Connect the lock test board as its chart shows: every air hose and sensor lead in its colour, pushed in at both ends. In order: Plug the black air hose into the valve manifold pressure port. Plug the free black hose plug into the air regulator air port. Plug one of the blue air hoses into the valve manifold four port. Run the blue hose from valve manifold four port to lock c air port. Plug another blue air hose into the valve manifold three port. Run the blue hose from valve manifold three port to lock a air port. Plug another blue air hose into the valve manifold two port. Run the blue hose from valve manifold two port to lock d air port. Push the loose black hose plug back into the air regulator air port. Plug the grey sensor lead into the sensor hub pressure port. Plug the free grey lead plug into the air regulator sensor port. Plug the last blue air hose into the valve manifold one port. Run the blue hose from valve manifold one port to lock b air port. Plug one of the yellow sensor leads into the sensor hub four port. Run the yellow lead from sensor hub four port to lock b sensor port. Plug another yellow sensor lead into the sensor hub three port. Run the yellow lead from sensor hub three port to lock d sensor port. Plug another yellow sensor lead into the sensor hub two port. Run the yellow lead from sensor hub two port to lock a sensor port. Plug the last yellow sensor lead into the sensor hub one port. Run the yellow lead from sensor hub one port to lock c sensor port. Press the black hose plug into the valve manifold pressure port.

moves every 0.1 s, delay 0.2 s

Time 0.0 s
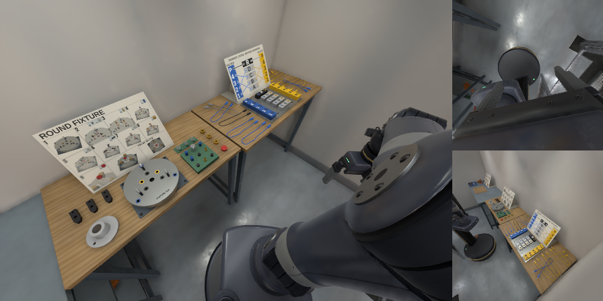C550 R597613313499600500600501494110e540525259

hold
B501498502
B505495506
B510489511
B515483517
B519478524
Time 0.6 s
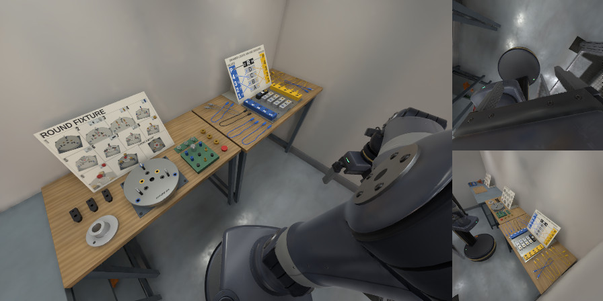C550 R597613314499600501600501494110e540525259

B524474530
B528469534
B533465539
B536461543
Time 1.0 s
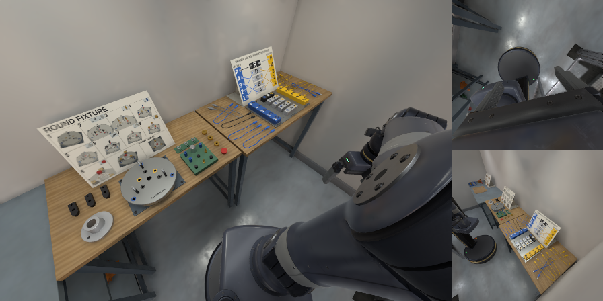C550 R597613314499600501600501494110e540525259

B539458546
B543455550
B546452553
B547450556
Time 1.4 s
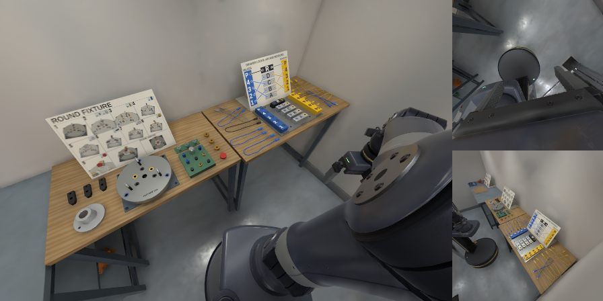C550 R597613314499600501600501494110e540525259

B548449557
B549449558
B549449558
B550448558
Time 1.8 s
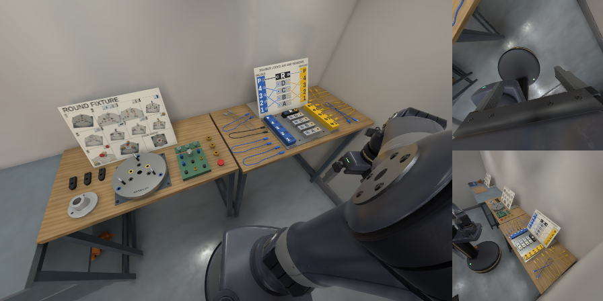C550 R597613314499600500600501494110e539525259

B548450556
B547451555
B545453552
B543454551
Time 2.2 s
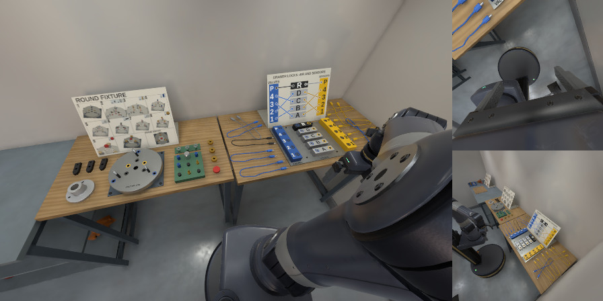C550 R597613314499600500600501494110e537525257

B540458547
B536461543
B532465539
B529469535
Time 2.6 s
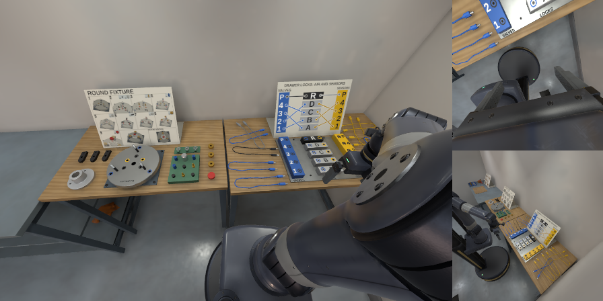C550 R597613313499600500600501494110e539525259

B524473529
B519478524
B515484518
B510489512
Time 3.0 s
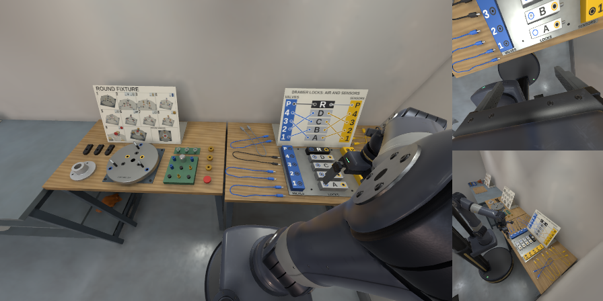C550 R597613313499600500600501494110e539525259

B505494506
hold
hold
hold
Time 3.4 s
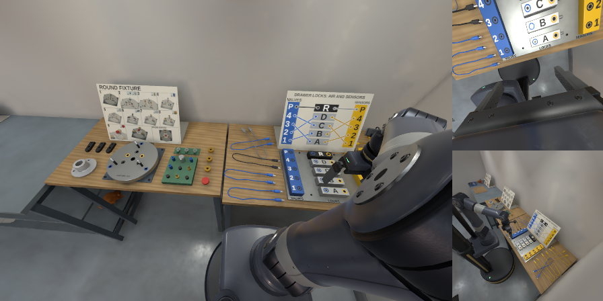C550 R597613314499600500600501494110e540525259

hold
R496502505499496500460
R491504511498490500460
R484507520497483500460
R477509528496477500460
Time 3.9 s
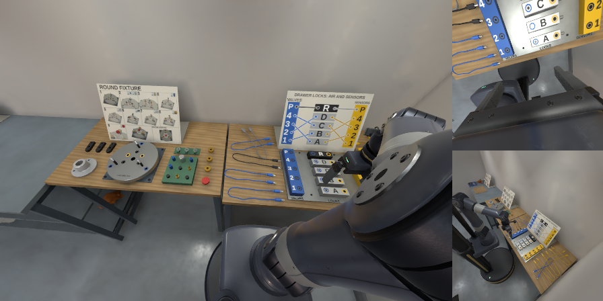C550 R595614315499600499600501499100e540525260

R471510535495475499460
R467511540495475498460
R464511543496476498462
R464509544497477499500
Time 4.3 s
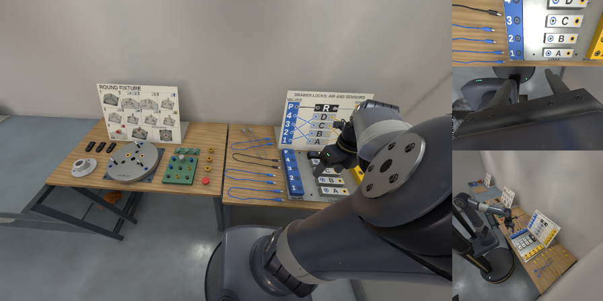C550 R584618328502600493595500532064e545525267

R464509544497478499500
R464509543497479498500
R465509542497479498500
R466508541498480498500
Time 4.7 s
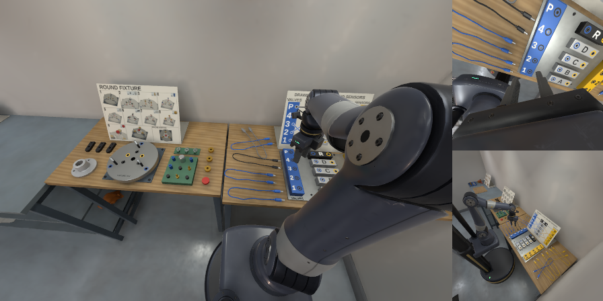C550 R568622347509599488578500562030e547527281

R467508540498480497500
R468508539498479497500
R468509539499478497500
R469509537499478497500
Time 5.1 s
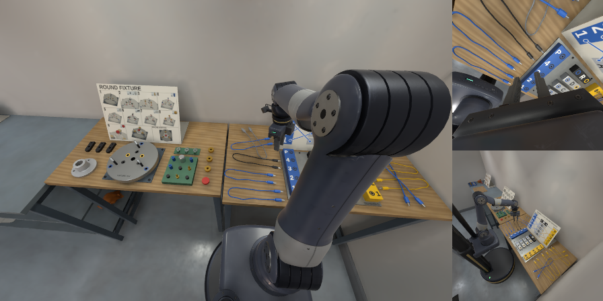C550 R553626364517598488555500583030e542532297

R471510535499476496500
R475510531499476496500
R481507522500481497500
R489504513501488498500
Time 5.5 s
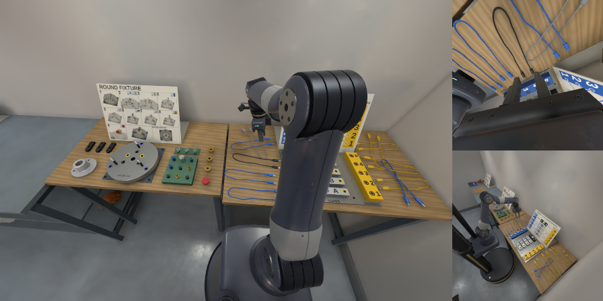C550 R539630380526596493523501597030e535538309

R496502505501494499500
hold
hold
hold
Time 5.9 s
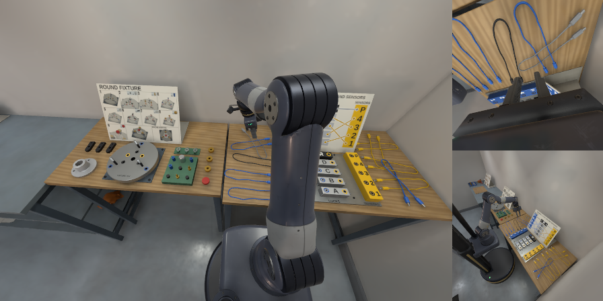C550 R535632385530595498507500600030e533540311

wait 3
R501499499
hold
hold
R503502497500500497500
R507505495499500493500
R512510491499501488500
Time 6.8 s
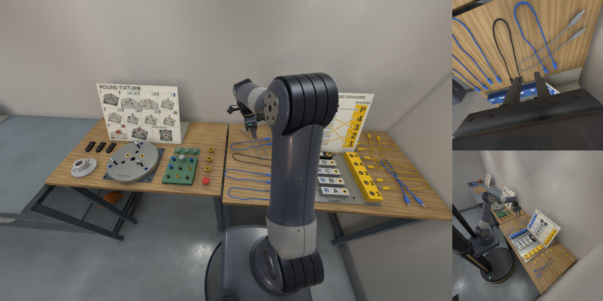C550 R535632385530595498507500600030e533540311

R518514487499502484500
R524514483498502481500
R527512481498502480500
R527511481498501480500
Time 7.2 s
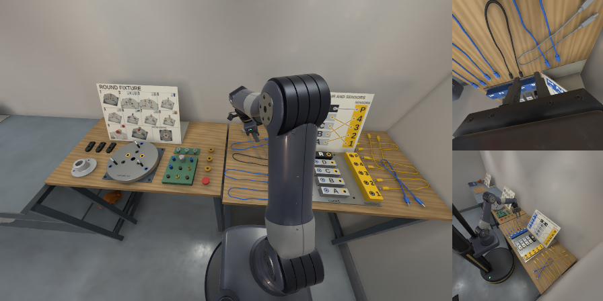C550 R541638381548587496509500600030e531542313

R524513483498501481500
R518516487498501484500
R513518491498501488500
R508515494499501492500
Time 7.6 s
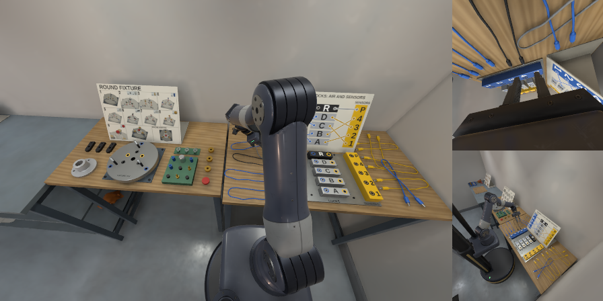C550 R552643373571570492511500599030e528546318

R504510497500501495500
R502505498
R501501499
hold
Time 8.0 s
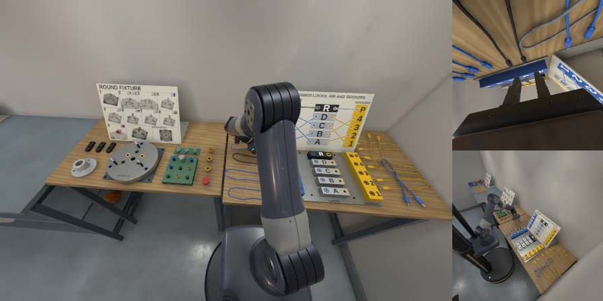C550 R555649371578561490512500599030e526550323

hold
hold
R504503498500500500495
R509507497
R515513497500501500500
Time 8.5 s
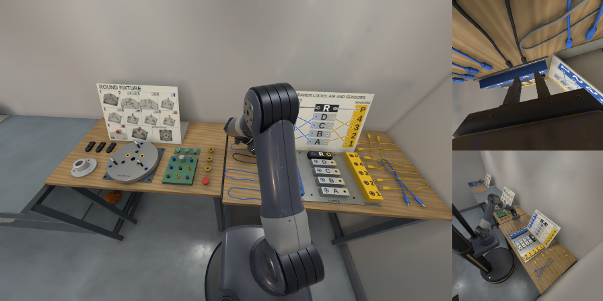C550 R556650371578561490512500599025e526550323

R518517496500502501500
R517518496
R514516497500501500500
R509515497
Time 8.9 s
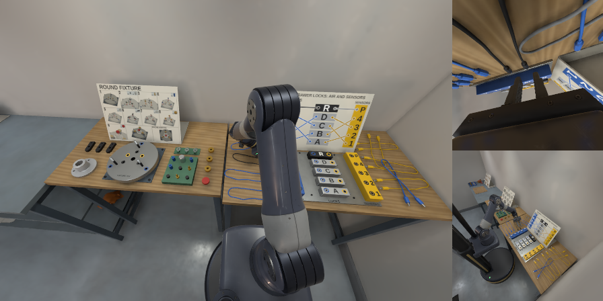C550 R562657370578562489514500599025e529553326

R506512498
R504508498
R502505499
R501502499
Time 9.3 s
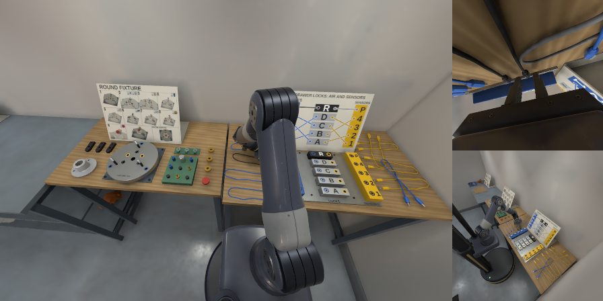C550 R565663370578561488515500599025e530556329

hold
R501499499500500500475
hold
hold
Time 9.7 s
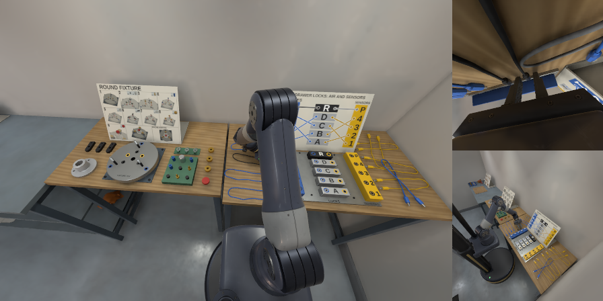C550 R566663370578561488515500599019e530557330

hold
R500500499
hold
hold
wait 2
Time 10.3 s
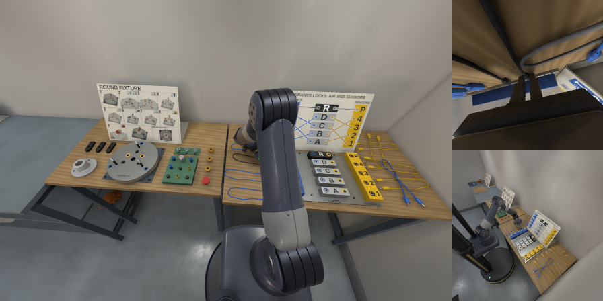C550 R566663370578561488515500599012e530557330

hold
R500496499
R500491499
R501483500500500501500
R502476500501501502500
R502472499501502505500
R503470499501502508500
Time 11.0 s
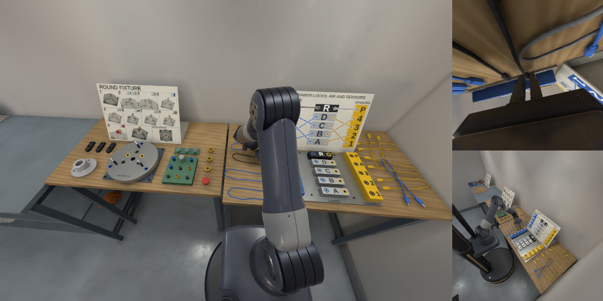C550 R566658370577562488515500599012e531552326

R504468500502503510500
R505469501503504512500
R507469501503505515500
R509471501504505517500
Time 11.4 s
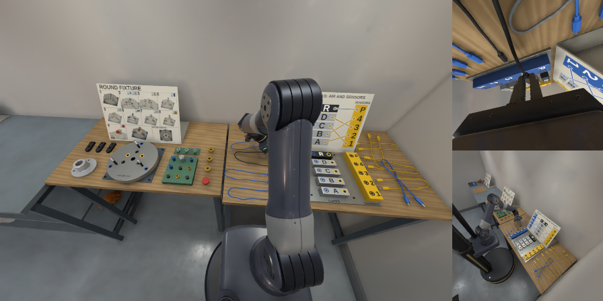C550 R566645370568572487519500598012e537543316

R510474502505506520500
R512479503506507523500
R514486504508507524500
R514491504509508525500
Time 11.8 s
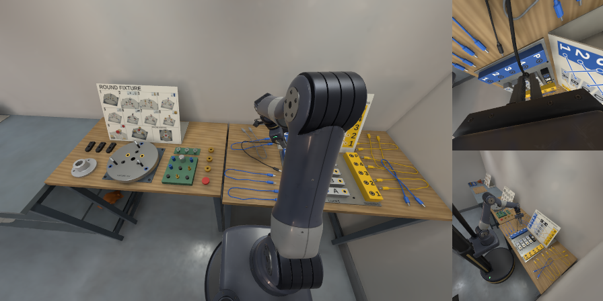C550 R570633371545589487527500596012e545536306

R514496504509508525500
R515499504510507524500
R514502504511507523500
R514504504511507524500
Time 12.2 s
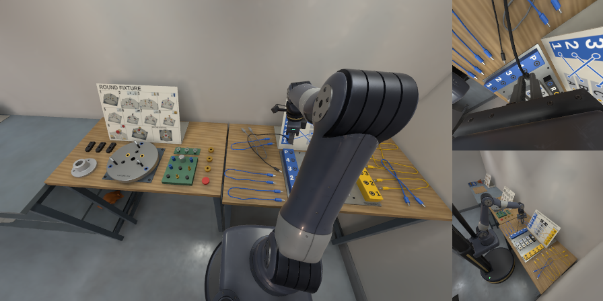C550 R576630374508600497538500593012e554535301

R513506504512507524500
R512507503512508523500
R509507502512508521500
R507508502512507520500
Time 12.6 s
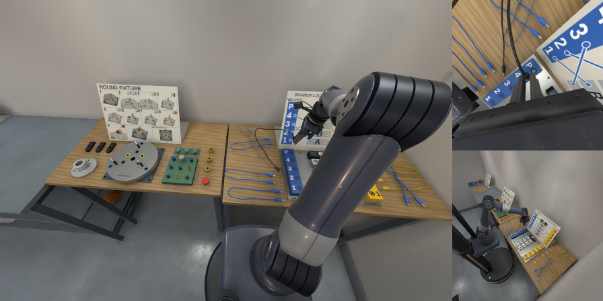C550 R582632376469594517549500587012e565537301

R505511501510505515500
R503516500507503510500
R501520499504502506500
R500521499
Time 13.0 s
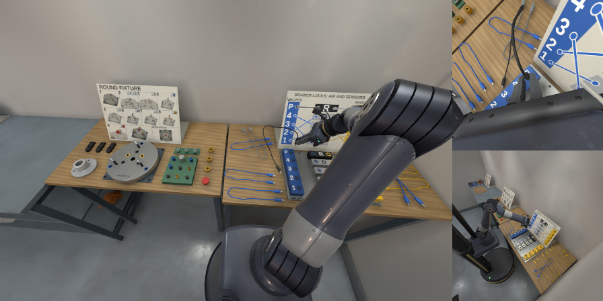C550 R585636377452582532555500583012e573540302

R499516499
R499510499
R500504499
hold
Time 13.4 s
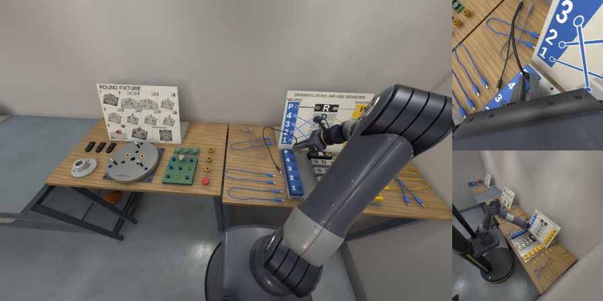C550 R585644377449579534556500583012e576543305

hold
hold
hold
hold
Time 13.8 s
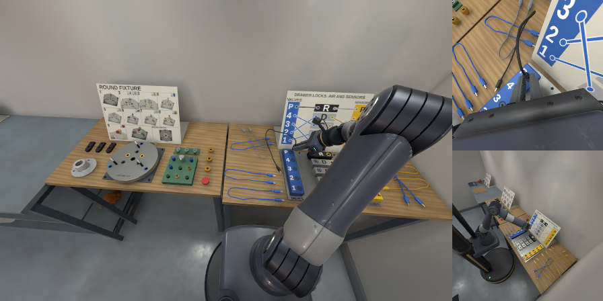C550 R585645377449579534556500583012e576543305

hold
R499500500
hold
hold
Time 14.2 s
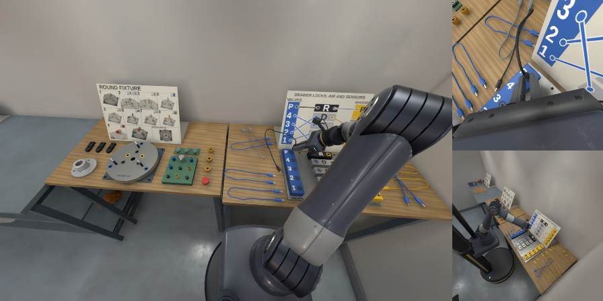C550 R585645377449579534556500583012e576543305

hold
R499501499
R498504500501500501500
R498506501
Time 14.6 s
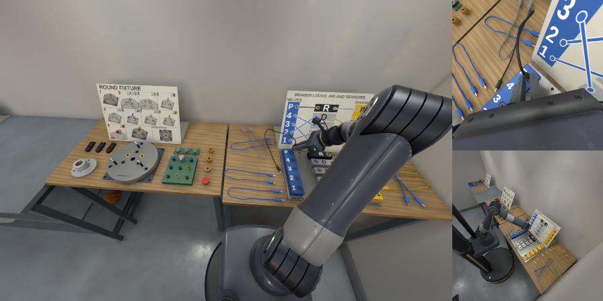C550 R585645377449579534556500583012e576543305

R499507500501500501500
R499507500
R499507500
R499506499
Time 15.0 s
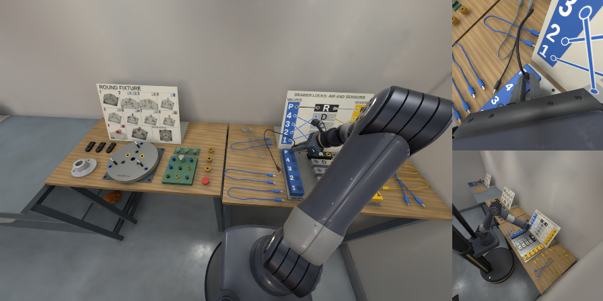C550 R584648377448578535556500583012e578545307

R500506499
hold
hold
hold
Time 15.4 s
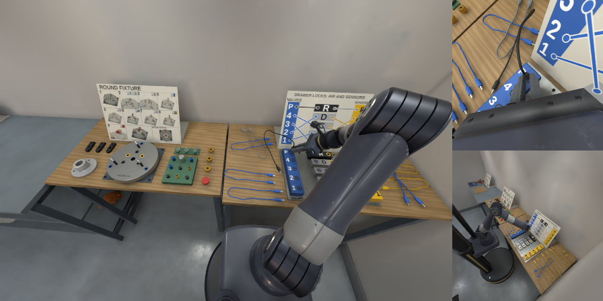C550 R585650377448578535556500583012e578546308

R499506500
R499510500
R499512499
R499513499
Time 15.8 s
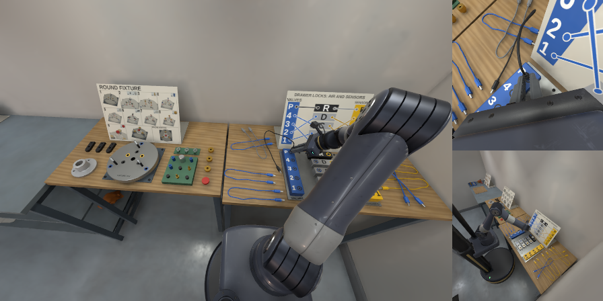C550 R585651378448578536556500583012e579546308

R499512499
hold
R499505499
R499502499
